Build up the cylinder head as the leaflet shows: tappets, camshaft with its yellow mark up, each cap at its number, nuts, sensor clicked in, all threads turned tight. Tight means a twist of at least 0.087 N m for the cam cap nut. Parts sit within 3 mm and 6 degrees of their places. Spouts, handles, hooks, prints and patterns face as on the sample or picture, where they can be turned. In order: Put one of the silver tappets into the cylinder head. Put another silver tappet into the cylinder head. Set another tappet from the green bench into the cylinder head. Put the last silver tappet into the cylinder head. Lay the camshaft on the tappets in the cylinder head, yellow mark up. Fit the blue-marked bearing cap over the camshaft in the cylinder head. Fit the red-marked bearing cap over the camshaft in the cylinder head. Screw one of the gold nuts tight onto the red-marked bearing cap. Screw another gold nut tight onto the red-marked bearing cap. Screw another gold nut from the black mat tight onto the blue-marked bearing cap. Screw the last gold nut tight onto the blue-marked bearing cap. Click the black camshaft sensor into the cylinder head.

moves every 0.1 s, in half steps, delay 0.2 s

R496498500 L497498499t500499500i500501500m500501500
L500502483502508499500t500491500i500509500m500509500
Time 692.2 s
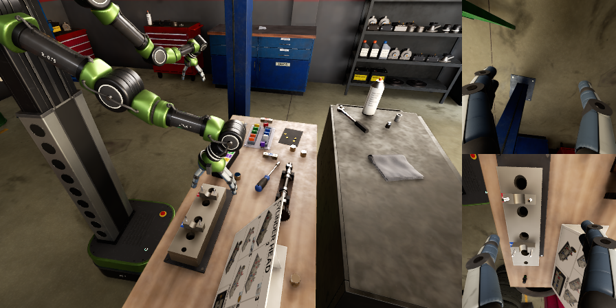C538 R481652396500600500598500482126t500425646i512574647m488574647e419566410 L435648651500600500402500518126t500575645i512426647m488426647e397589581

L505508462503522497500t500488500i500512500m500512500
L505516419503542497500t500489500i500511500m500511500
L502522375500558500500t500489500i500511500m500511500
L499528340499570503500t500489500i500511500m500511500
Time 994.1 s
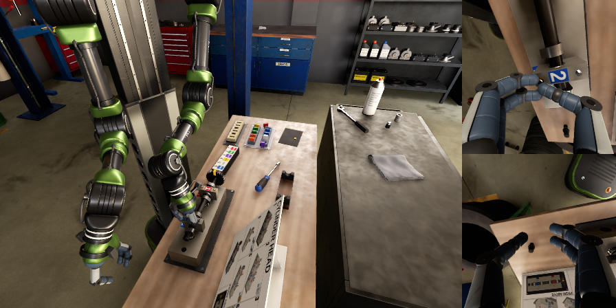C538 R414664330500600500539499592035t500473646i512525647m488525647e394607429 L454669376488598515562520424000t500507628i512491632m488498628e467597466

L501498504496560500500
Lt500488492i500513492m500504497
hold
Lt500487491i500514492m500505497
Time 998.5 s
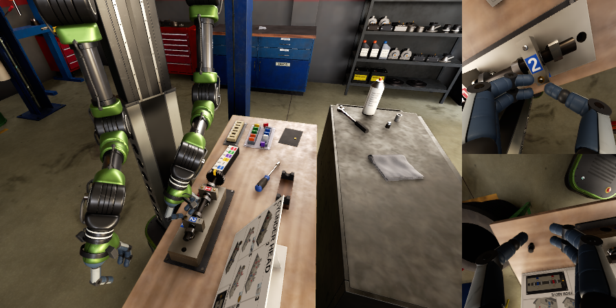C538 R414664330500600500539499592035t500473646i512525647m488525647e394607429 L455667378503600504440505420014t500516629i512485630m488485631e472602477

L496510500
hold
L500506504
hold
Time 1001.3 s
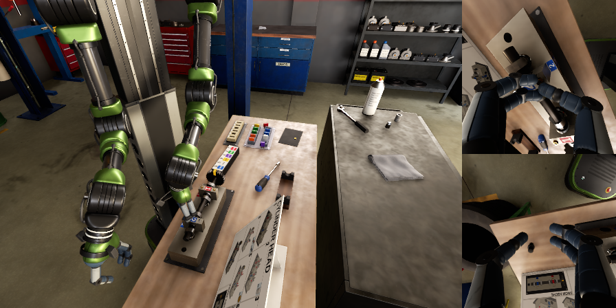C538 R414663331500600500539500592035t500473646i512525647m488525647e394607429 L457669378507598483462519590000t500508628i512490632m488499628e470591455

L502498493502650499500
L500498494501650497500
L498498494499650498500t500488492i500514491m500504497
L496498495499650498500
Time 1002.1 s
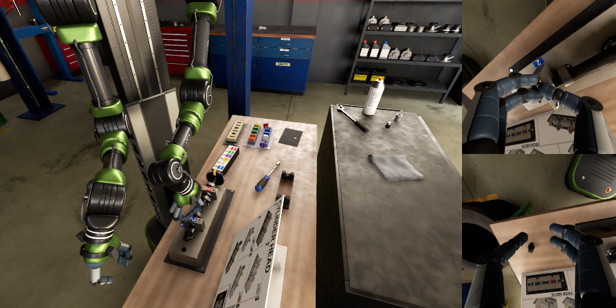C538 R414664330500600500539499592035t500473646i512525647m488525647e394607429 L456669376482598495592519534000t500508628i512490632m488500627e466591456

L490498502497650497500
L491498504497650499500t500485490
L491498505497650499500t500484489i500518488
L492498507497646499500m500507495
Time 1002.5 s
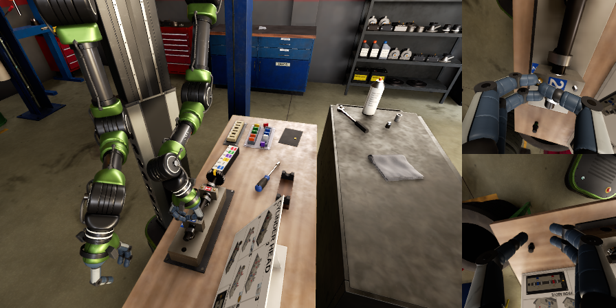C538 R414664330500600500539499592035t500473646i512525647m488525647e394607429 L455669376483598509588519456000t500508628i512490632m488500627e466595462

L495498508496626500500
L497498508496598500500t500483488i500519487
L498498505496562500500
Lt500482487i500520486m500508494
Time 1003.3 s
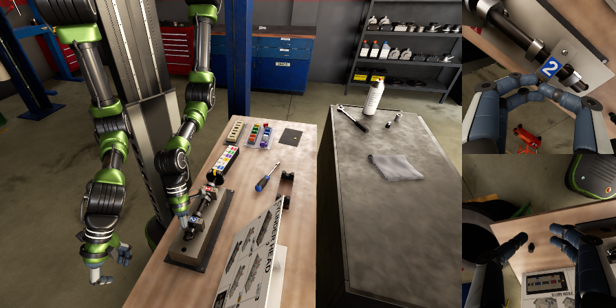C538 R414664330500600500539499592035t500473646i512525647m488525647e394607429 L454669377496598517525518405000t500507628i512490632m488501627e468598468

Lt500486491i500516490m500506496
L500496504t500495497i500506497m500502499
L500492504t500501500i500499500m500499500
L500490504500496500500t500502500i500498500m500498500
L501486502500474500500t500504500i500496500m500497500
L503486501500446500500t500508500i500493500m500488501
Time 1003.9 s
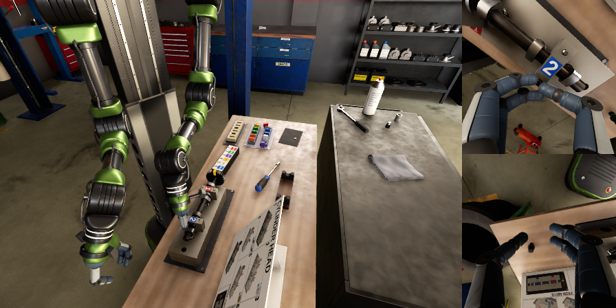C538 R414664330500600500539499592035t500473646i512525647m488525647e394607429 L454669377496598517525518405000t500508629i512490632m488500628e468598469

L504490499500410500500t500506500i500496499m500487502
L505494496500384500500i500498499m500489502
L505496496499366498500t500502501
L507496497499358498500m500497501
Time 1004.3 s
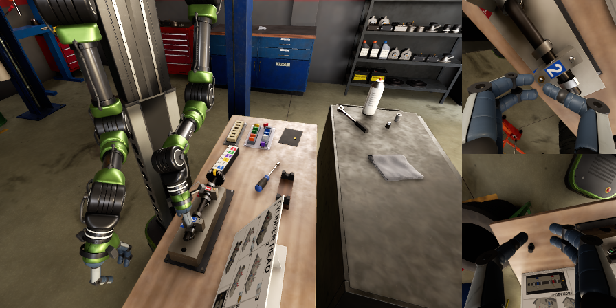C538 R414664330500600500539499592035t500473646i512525647m488525647e394607429 L454667377489598515560519422012t500515629i512484631m488488629e467597467

L508498499499354498500
L509498501499354498500
L509498501499354498500
L510498503499354498500
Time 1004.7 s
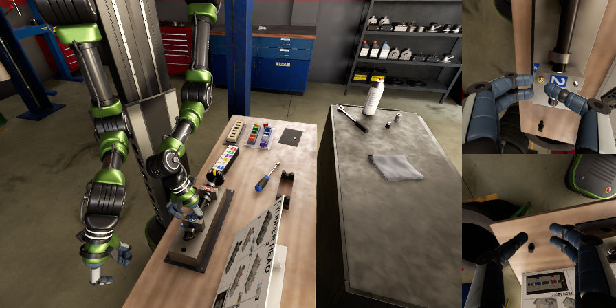C538 R414664330500600500539499592035t500473646i512525647m488525647e394607429 L455667376481598501598519497014t500516630i512485631m488486630e466594461

L508498505501354497500
L509498507501354497500
L507498508501354497500
L508496510502354499500
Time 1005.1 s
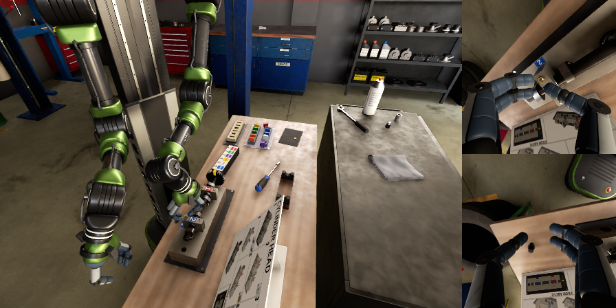C538 R414664330500600500539499592035t500473646i512525647m488525647e394607429 L456667376486598489577518561014t500516630i512485631m488486630e466591455

L504496511502354499500
L502498512502354499500
L502498512502354499500
L501498513503354501500
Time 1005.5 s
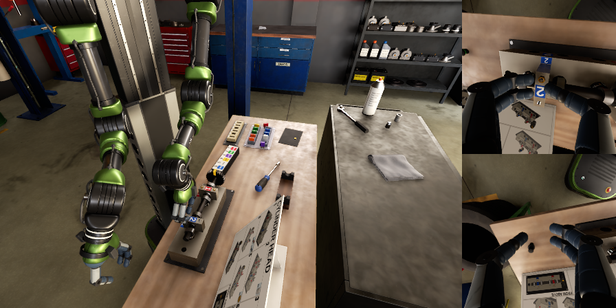C538 R414664330500600500539499592035t500473646i512525647m488525647e394607429 L457667377498598482510518598014t500516630i512485631m488485630e468590453

L498498511506354504500
L497498510507354508500
L495498508511354513500
L495498508512354519500
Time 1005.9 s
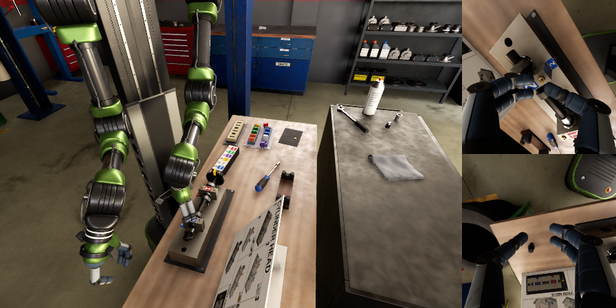C538 R414664330500600500539499592035t500473646i512525647m488525647e394607429 L457667378510599487437516576014t500516630i512485631m488485630e471592456

L494498507509354522500
L494500507505356524500
L494502507503374518500
L494504507501400513500
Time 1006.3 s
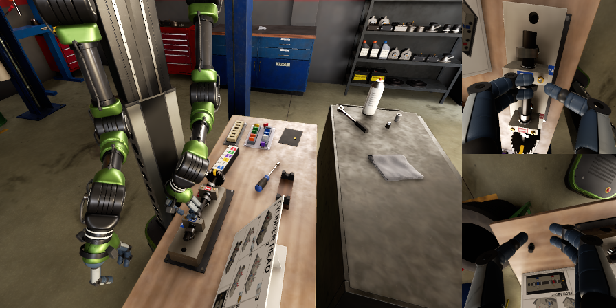C538 R414664330500600500539499592035t500473646i512525647m488525647e394607429 L456667378506600499400506508014t500516630i512485631m488485630e474596463

L495508504498436507500
L497510503
L499508503
L501504502
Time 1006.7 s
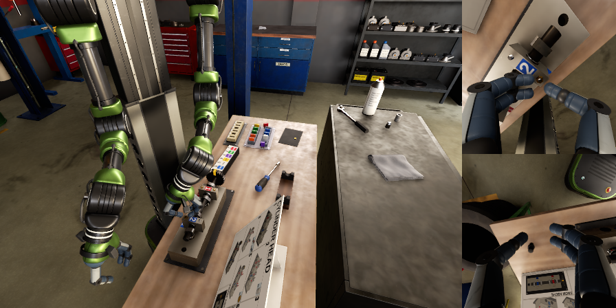C538 R414663330500600500539499592035t500473646i512525647m488525647e394607429 L455669379500600501406500465014t500516630i512485631m488485630e474599470

hold
hold
hold
hold
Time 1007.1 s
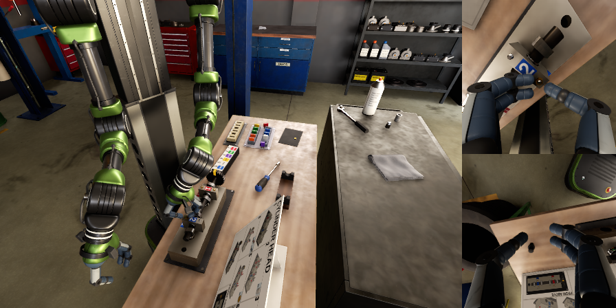C538 R414664330500600500539499592035t500473646i512525647m488525647e394607429 L455669379500600500407500463014t500516630i512485631m488485630e474600471

Lt500495500i500506500m500505501
L501500502500502500500
L501500502500504500500t500495500m500505500
L501500502500504500500t500495500i500506500m500506500
L500498504500504500500t500495500i500501500m500506500
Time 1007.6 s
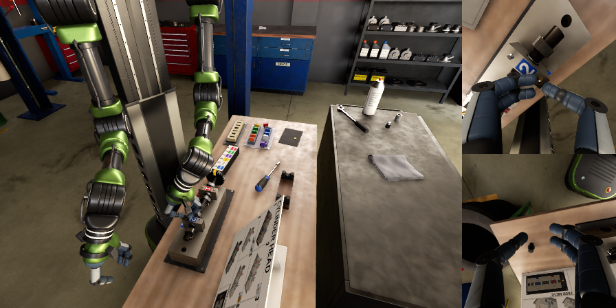C538 R414664330500600500539499592035t500473646i512525647m488525647e394607429 L455669379500600500407500464005t500512630i512489631m488490631e474600470

L500498504500508500500t500499500i500502499m500501500
L501498504499528498500t500493494i500507495m500504496
L503500501500554496500t500487488i500513491m500509492
L504500500501586491500t500482484i500517488m500513490
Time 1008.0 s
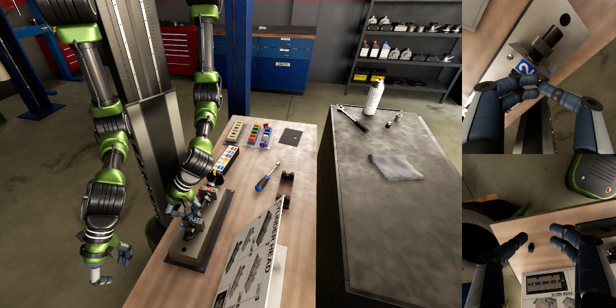C538 R414664330500600500539499592035t500473646i512525647m488525647e394607429 L455669379500600500404500472000t500508629i512490632m488495629e474599470

L506498500499614485500t500485488i500516490m500508495
L506498500497632480500t500484487i500518489m500507496
L506496498492642479500
L506496498491644482500t500483488i500519488m500507496
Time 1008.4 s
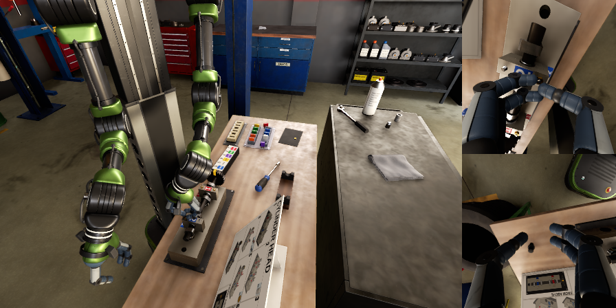C538 R414664330500600500539500592035t500473646i512525647m488525647e394607429 L456670379509600496405509531000t500507627i512489632m488500626e473595461

L505496496491646488500i500520487
L504496494493646494500
L503496492497646497500
L502496493499646498500
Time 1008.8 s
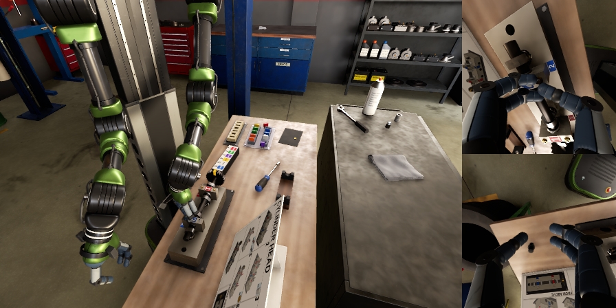C538 R414663330500600500539500592035t500473646i512525647m488525647e394607429 L457670378507598484456518588000t500507627i512489632m488501626e470592456

L499496492502646499500
L497496493502646499500
L495496493503646497500i500521486
L493496494504646494500
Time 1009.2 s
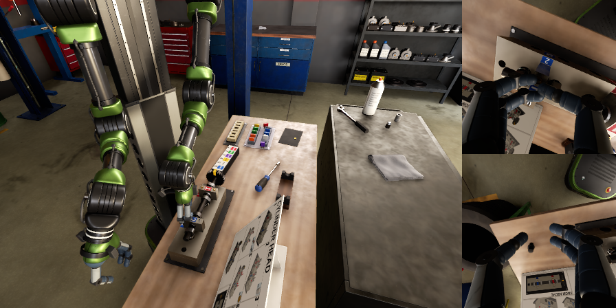C538 R414664330500600500539500592035t500473646i512525647m488525647e395607429 L458670377495598482523518596000t500507627i512489632m488501626e468589453

L492496495509646490500
L490496497511646483500
L489498500510642477500
L489498504507624478500t500484489i500521485
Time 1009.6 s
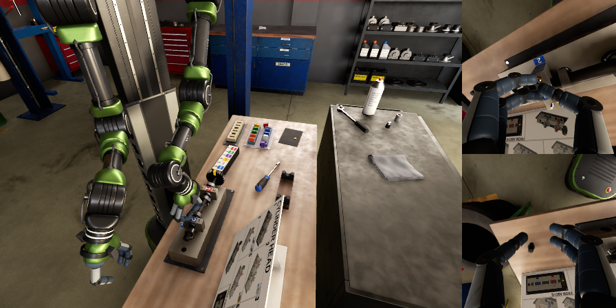C538 R414664330500600500539499592035t500473646i512525647m488525647e394607429 L457670376488599493584514552000t500507627i512489632m488501626e465589453

L491498505504598481500
L493498505499564487500
hold
hold
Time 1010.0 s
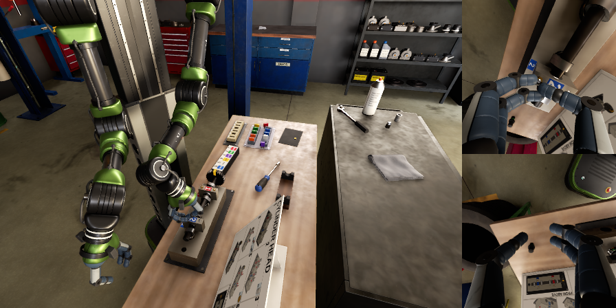C538 R414664330500600500539499592035t500473646i512525647m488525647e394607429 L456669375497600500600503497000t500507628i512489632m488501627e462591457

hold
hold
hold
Lt500491494i500512493m500504497
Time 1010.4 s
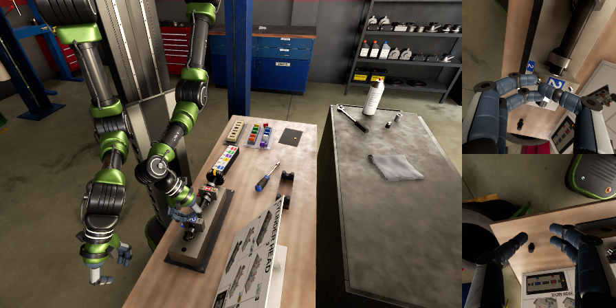C538 R414664330500600500539499592035t500473646i512525647m488525647e394607429 L456669375498600500600502491000t500507628i512489632m488501627e462592458

L498496505t500499500i500501500m500501500
L500494504t500502500i500499500m500498500
L500490504500502500500t500503500i500497500m500497500
L500486504499510498500t500504500i500495500m500495500
L499486503499518498500t500506501i500495500m500488502
L499494503499524498500t500506501i500497499m500488503
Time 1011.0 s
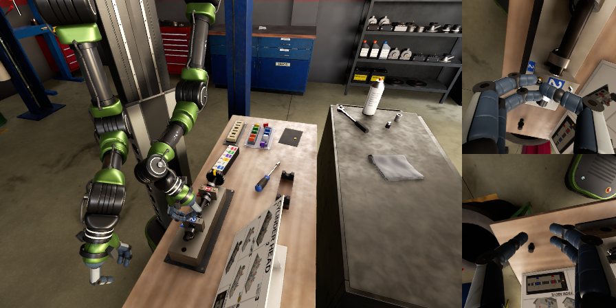C538 R414664330500600500539499592035t500473646i512525647m488525647e394607429 L455668376498600500599502489000t500510629i512487632m488499627e462593459

L499502503499526496500i500499499m500490503
L499508503
L499510503m500497501
L499508503
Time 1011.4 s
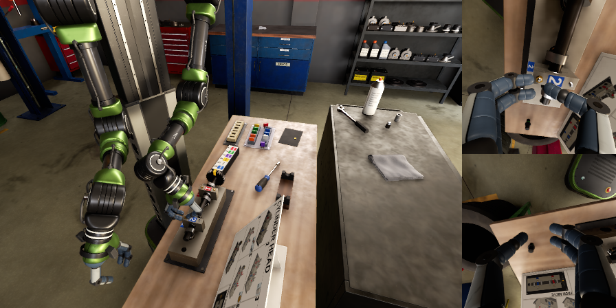C538 R414664330500600500539499592035t500473646i512525647m488525647e394607429 L455668376500600500597500477013t500516630i512485631m488487630e462594461

L501506502500502500500
L501502502
hold
hold
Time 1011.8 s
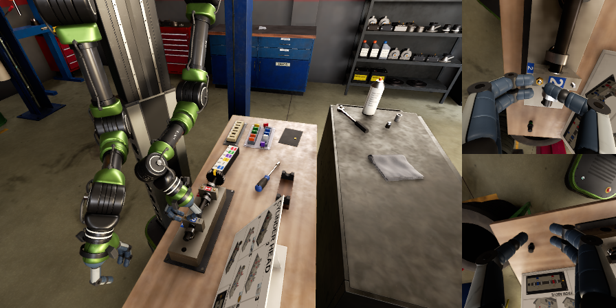C538 R414664330500600500539499592035t500473646i512525647m488525647e394607429 L455670376500600500597500475014t500516630i512485631m488485631e462594461

L501490504500478500500
L503482503500456500500
L505486502498440501500
L505496502500440500500
L503506503500456500500
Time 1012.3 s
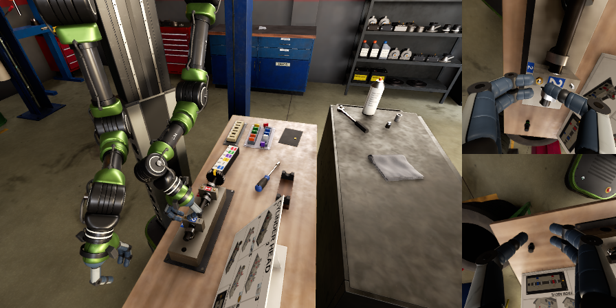C538 R414664330500600500539500592035t500473646i512525647m488525647e394607429 L455668376500600500599500488014t500516630i512485631m488485631e461592458

L501508504
L501506502
L501504504500496500500
hold
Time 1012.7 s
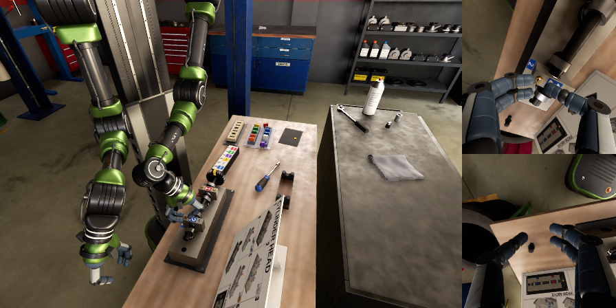C538 R414664330500600500539499592035t500473646i512525647m488525647e394607429 L456669376500600500599500511014t500516630i512485631m488485631e461589454

hold
hold
Lt500496500i500505500m500504500
L499500503500502500500t500495500m500505500
L499500503500506500500t500495500i500505500m500505500
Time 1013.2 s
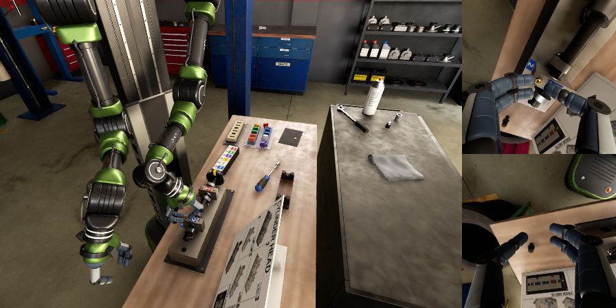C538 R414664330500600500539499592035t500473646i512525647m488525647e394607429 L456670376500600500599500512014t500516630i512485631m488485631e461589454

L499498503500510500500t500495500i500506500m500505500
L499498503500514500500t500495500i500505500m500505500
L501498502500518500500t500495500i500500499m500505500
L501500502500522500500t500497497i500504497m500502498
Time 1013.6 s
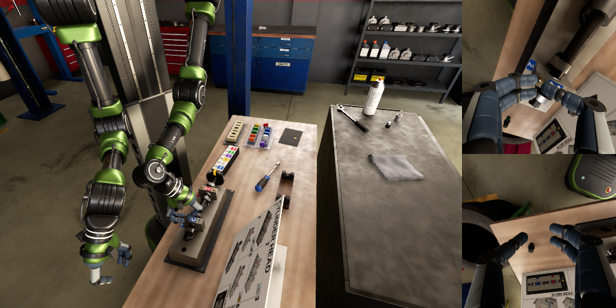C538 R414664330500600500539499592035t500473646i512525647m488525647e394607429 L456670376500600500600500509002t500510630i512490632m488491631e461590454

L499500503500524500500t500491492i500510493m500506495
L499500503500530500500t500488489i500514492m500508493
L500498504498534501500t500491493i500511494m500505497
L500498504498538501500t500492495i500510495m500501500
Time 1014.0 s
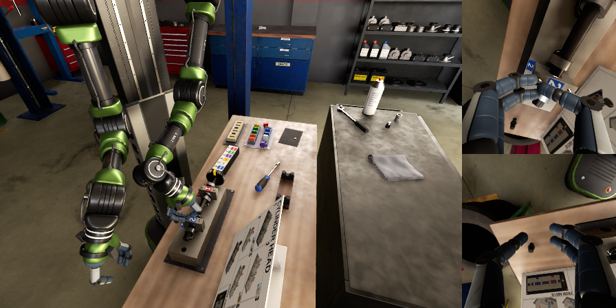C538 R414664330500600500539499592035t500473646i512525647m488525647e394607429 L456670376500600500600500497000t500507628i512490631m488496628e461591457

L498498505498540501500
L498498505500546500500t500490493i500512494m500502499
L498498505499546498500t500491494
L500498504499536498500t500490493
